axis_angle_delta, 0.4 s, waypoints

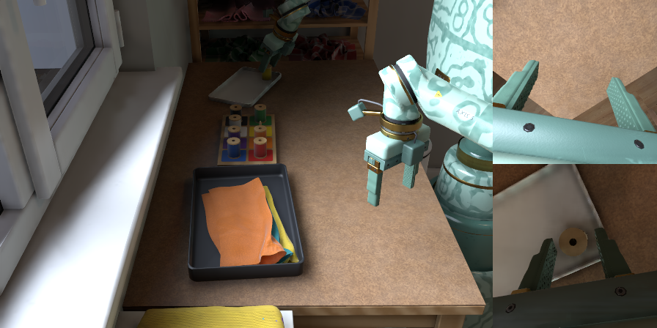R 403 -554 49, 29 -33 -90, -77 -64 -1, 45. L 359 243 127, -1 1 -100, -92 -40 0, 80. Base. Camera 761 990 715, -15 -83 -54, -98 20 -3

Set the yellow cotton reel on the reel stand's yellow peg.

right position: 0.6 -0.7 -1.8
left position: 0.0 0.0 0.0
base: 0.0 0.0 0.0
